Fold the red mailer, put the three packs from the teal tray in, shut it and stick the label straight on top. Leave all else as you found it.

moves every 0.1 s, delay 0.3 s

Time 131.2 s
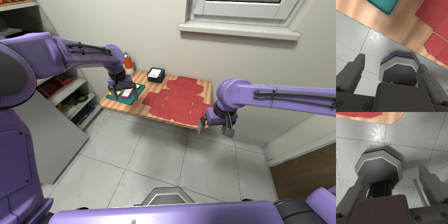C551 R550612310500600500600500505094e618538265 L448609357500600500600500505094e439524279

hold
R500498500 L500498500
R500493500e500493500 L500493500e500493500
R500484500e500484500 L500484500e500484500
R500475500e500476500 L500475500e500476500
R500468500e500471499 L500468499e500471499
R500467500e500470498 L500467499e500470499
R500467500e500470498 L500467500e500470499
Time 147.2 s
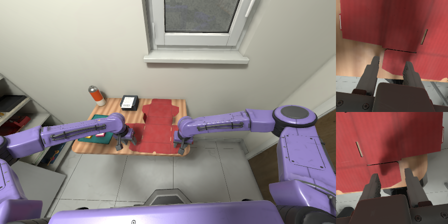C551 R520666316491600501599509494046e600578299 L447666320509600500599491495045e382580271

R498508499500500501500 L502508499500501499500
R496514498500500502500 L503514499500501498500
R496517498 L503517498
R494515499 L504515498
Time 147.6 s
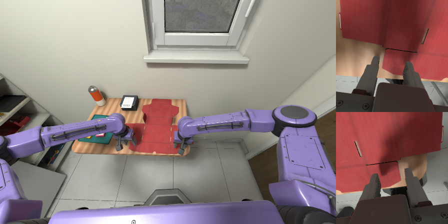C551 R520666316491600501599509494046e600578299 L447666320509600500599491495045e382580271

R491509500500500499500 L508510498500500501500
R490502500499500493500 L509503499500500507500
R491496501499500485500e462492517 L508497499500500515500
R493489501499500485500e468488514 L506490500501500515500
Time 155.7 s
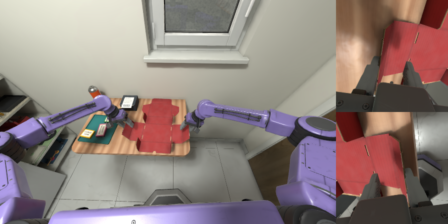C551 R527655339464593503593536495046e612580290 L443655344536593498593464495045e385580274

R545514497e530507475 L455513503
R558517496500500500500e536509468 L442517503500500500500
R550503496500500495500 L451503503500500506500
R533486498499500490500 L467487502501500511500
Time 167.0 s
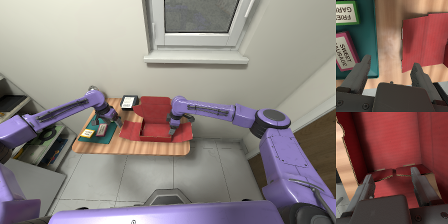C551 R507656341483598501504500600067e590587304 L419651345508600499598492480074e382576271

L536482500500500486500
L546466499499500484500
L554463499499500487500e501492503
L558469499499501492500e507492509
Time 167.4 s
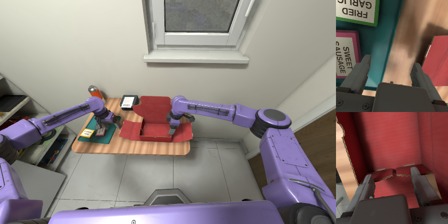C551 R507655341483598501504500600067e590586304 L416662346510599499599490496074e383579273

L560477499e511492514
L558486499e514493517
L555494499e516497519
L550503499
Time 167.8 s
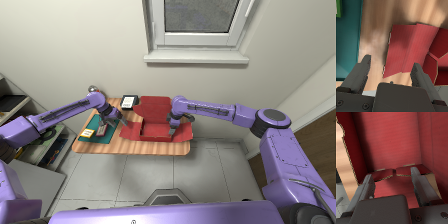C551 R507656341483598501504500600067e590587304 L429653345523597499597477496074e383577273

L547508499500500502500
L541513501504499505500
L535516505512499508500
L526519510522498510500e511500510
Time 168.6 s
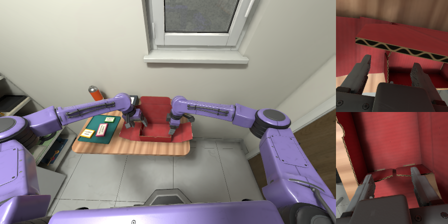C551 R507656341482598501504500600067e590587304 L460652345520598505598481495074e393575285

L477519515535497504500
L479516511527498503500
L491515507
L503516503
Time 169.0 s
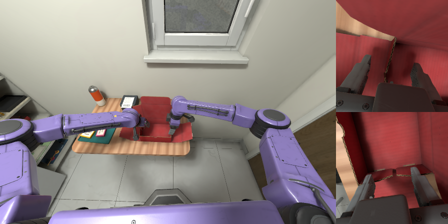C551 R507656341482598501504500600067e590587304 L461659349507591541600495494074e392578284

L509518502503500500500
L507518502
hold
L502503501
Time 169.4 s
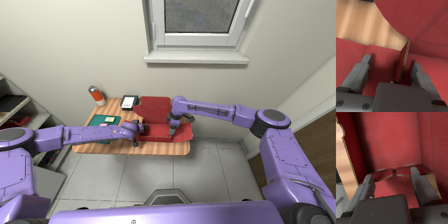C551 R507656341483598501504500600067e590587304 L457665352503576565600500495074e390584281

L502492501
L503487501
hold
hold
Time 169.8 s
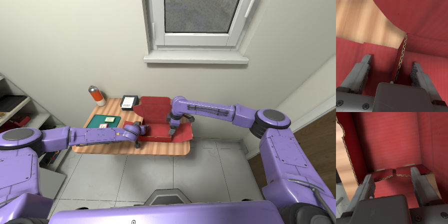C551 R507656341483598501504499600067e590587304 L459668352503575566600500495074e392586283

L500499502
hold
hold
hold
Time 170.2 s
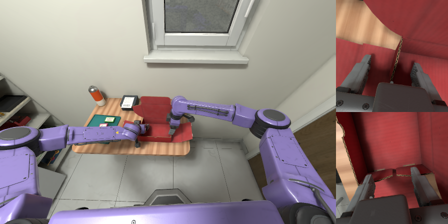C551 R507656341483598501504500600067e590587304 L459665352503575566600500495074e391585282

hold
L500502503
hold
L500502503
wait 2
L502502504500500500460
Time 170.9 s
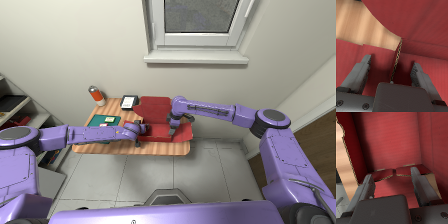C551 R507656341483598501504500600067e590587304 L459665352503575566600500495074e391585282

L504502505500499500460
L505502505500499500460
L504501503499500500466
L502502502
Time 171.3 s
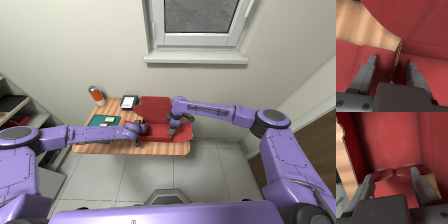C551 R507656341483598501504500600067e590587304 L460665353503575566600500495041e392585283

L499505502
L499510502
L499515502e502510500
L499519502
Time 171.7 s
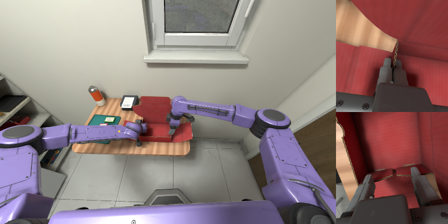C551 R507656341482598501504499600067e590587304 L461665353503575566600500495006e393585284

L499521502
hold
hold
L498515503
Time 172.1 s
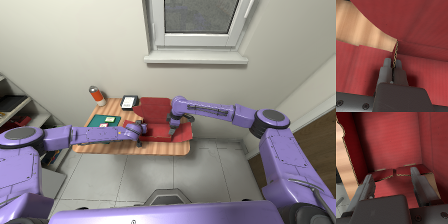C551 R507656342482598501504500600067e590587305 L461665354503573568600500495006e393587284

L498511503
L498509503
hold
hold
hold
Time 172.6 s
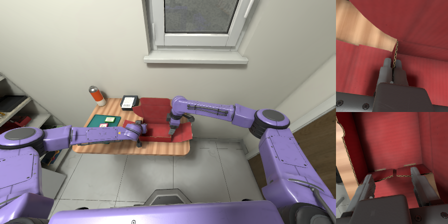C551 R507656342482598500504500600067e590587305 L461665354503573568600500495006e392587284

hold
R501504503500500496507
R501498503500500493500
R503490505500501488500
R506481505499505486500
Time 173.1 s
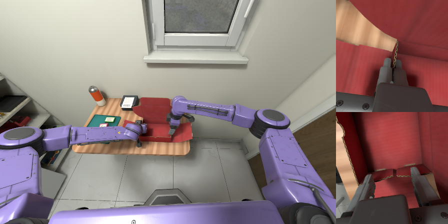C551 R507656342482598500504500600067e590587304 L461665353503574567600500495006e392586284

R521480504498519488500e499477502
R537487502497534493500e520480494
R550495500497546497500e536486487
R557499499497552500500e545489480
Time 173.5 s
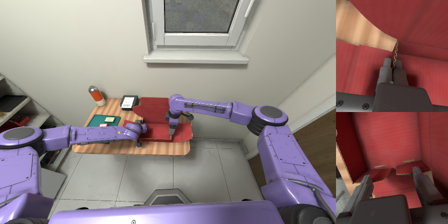C551 R508654342492600500505500600074e586583305 L461665353503574567600500495006e392586283

R558501499497554502500
R558502499497555502500
R557502499497555503500e543493472
R557503499497555503500e542495469
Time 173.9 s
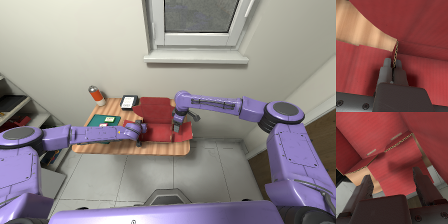C551 R521650342497600499546502589074e594577303 L461665353503574567600500495006e392586283

R558506499497554502500e540498467
R555512499497552502500e534499469
R542533499497540500500e521509481
R524550500498527500500e507515493
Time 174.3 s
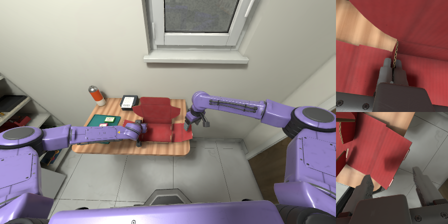C551 R539650341494600499588506547074e609575294 L461665353503574567600500495006e392586283

R503546501499513501500e497517503
R486525503500506504500e494511506
R470494503500502510500e497503503
R459471504501500516500e500498500
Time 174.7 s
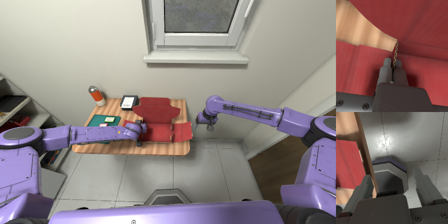C551 R554658340492600500600508501074e617577287 L461665353503574567600500495006e392586283

R449461504501500515500e495493506
R442463505501500511500e485491514
R439472505500500506500e474491523
R439481505e467492527 L499510501
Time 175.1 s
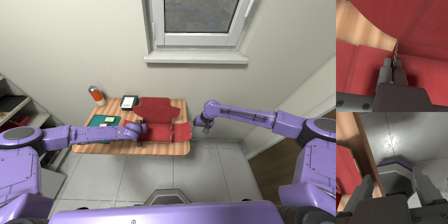C551 R548661341484599501599516496073e615579288 L461665353503574567600500495006e392586283

R442490505e464495527
R446498504e463497525
R451506504500500498500e461502524
R455512504501500496500
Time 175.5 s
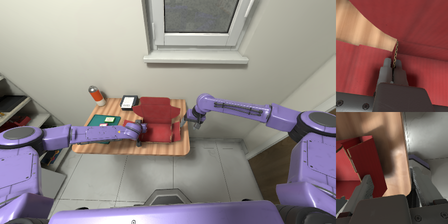C551 R530650341474597501597526496073e609576293 L461665353503575567600500495006e392586283

R461516507507500492500
R468519510516500489500
R479521514525501487500
R491524517532502485500e472493509
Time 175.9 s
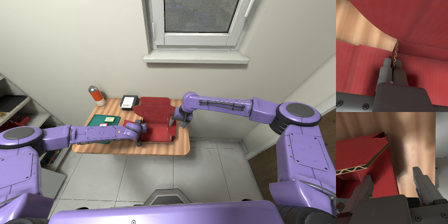C551 R514650342476597502597525496074e597576301 L461665353503574567600500495006e392586283

R501529518536504486500e474501508
R510538520538505486500
R498505507499500500500e499499500 L498505506499500500500 B500500500
R498506505489499501500e500502500
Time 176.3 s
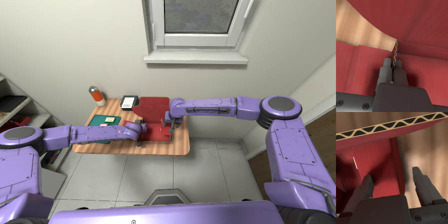C551 R506653346486596523599514499072e587572306 L460666355503575567600500496006e392586285

hold
hold
hold
hold
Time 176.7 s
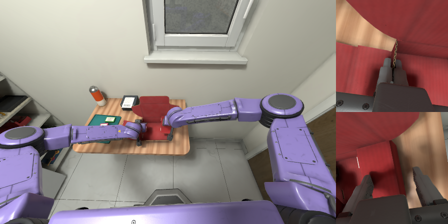C551 R506652347487591540599514500073e589571306 L460665355502574567600499497006e393586285

hold
hold
hold
hold
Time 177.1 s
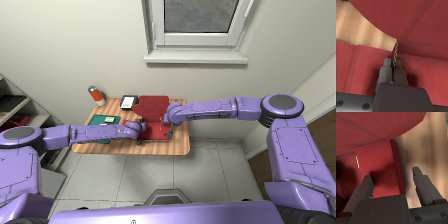C551 R505652346487593535599514500073e587571305 L459665355502574567600500498006e392586283

hold
hold
hold
hold
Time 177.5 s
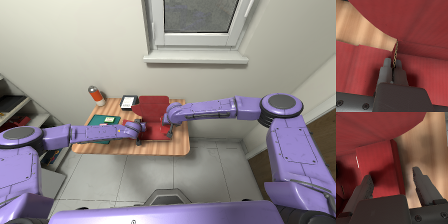C551 R505652346488593535599513500073e587571305 L459665355502574567600500498006e392586283

R500496499497498497521
R500486496496493495500 L501505499
R499473494495481489500e497484499
R500463491495467484500e495482499
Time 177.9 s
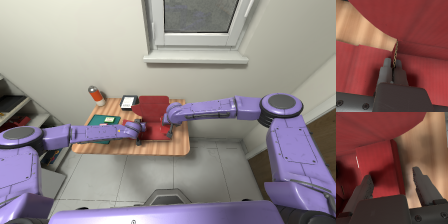C551 R505652346488593535599513500073e587571305 L459665355502574567600500498006e392586283

R501465491497454480500e495484499
R502473492499445478500e495491500
R502482496501440478500e498497500
R503489498502438479500e498502501
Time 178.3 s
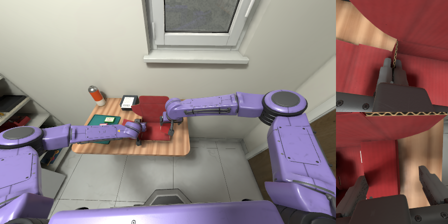C551 R505645344492595529599504515094e586567304 L460665355502575567600500497006e393586283

R503493499502437480500e500506501
R503496500502438481500e501507501
R502497500502445483500e503506500
R502499501501456486500
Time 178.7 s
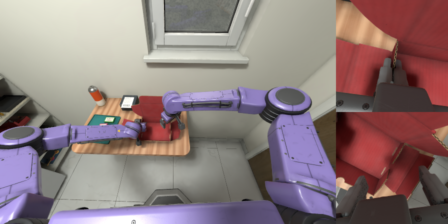C551 R506637342497596526570483569094e585565304 L460665355502575567600500497006e393586283

R501500501501471491500
hold
hold
hold
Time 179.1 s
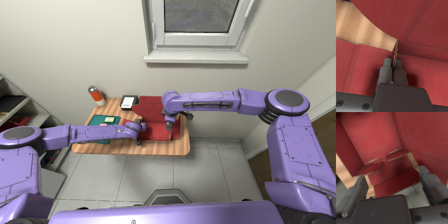C551 R507636341499596527513473595094e586566304 L459665355502575567600500497006e393586283

hold
hold
hold
hold
hold
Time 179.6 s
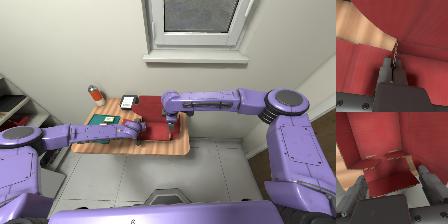C551 R507636342500596528499472596094e586567304 L459665355502575567600500497006e393586283

R500501501
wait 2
R500514494499501500473
R500528488498502500500e499513502
R500539481497503500500e497518503
R500542481496504500500e497520503
R500535488e498517502
R500527499498502501500
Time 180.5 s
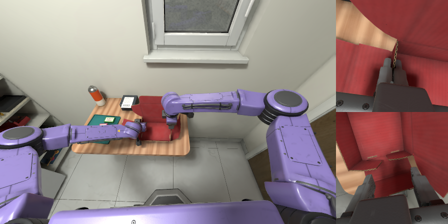C551 R507638341500596527499473596067e586568305 L459665355502575567600500497006e393586283

R500518512498500503500
R501515520496499506500
R501516524491498508500
R501520524487498510500
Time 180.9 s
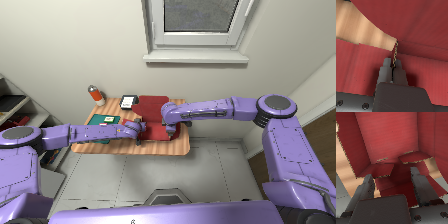C551 R507650336501597524503476597067e585573305 L459665355502575567600500497006e392585283

R500521519483499511500
R500519513484499512500
R500516507488500509500
hold
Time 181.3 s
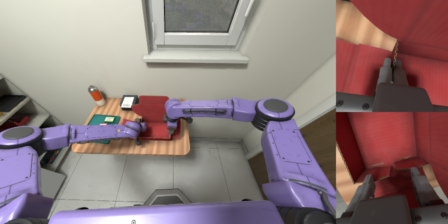C551 R507652341495598518503482598067e586577306 L459665355502574567600500497006e392585283

hold
hold
R500509501500500500500
hold
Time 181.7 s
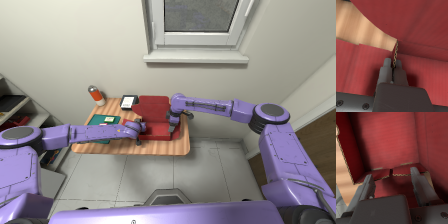C551 R506656345483598500503500600066e587582305 L459664355502574567600500497006e392586283

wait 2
L501505500499501500512
L500502498496501500500
L495484491486500501500
L490463482473500501500
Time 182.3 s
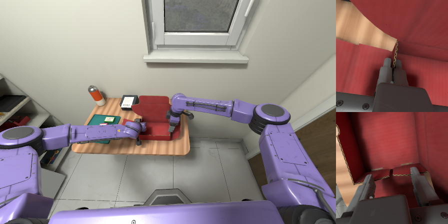C551 R506656345482598501503500600066e587582305 L459665355502574567600500497006e392586283

L475456480463501499500
L457467483458503495500e482469482
Re498507500 L439483490458504490500e481486479
L426494495460504486500e483500481
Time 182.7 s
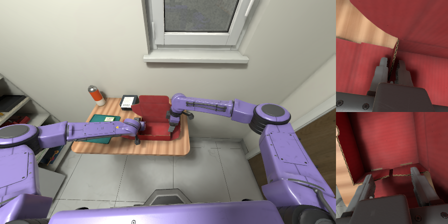C551 R506656345482598501503499600066e587582305 L458661352501581558600500497018e392581283

L421505498468503482500e485509482
L422516501478503479500e486518482
L439532501488502476500e490526487
L463546502494501475500e497532493
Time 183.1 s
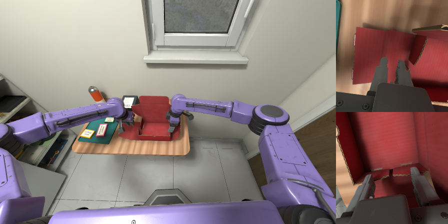C551 R506657346482598501503499600067e587583305 L445654348506597523600494496018e386574277

L489544501498500479500e502530500
L508532501500500486500
L516510501501500494500
L517489501501500500500
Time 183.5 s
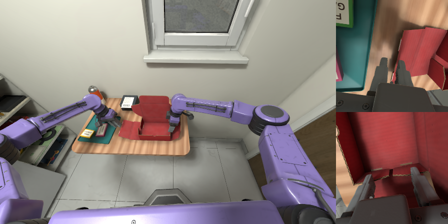C551 R507656345482598501503499600067e588583305 L423659347529596499596471496018e383581273

L519473501500500506500
L524463501500500509500
L528462501500500511500
R500510501 L529467501500500511500e504481507
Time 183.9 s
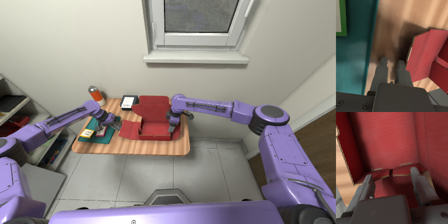C551 R507656346482598501503499600066e588583305 L424667347543590498590457497018e384585273

L523477501500500509500
L514488501
hold
hold
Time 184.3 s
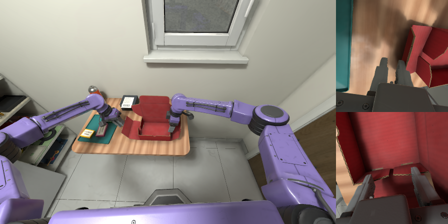C551 R506656345482598500503500600068e587583305 L430657347536593498593464497018e384578274

hold
hold
L492490502500499506500
L487481502500499513500
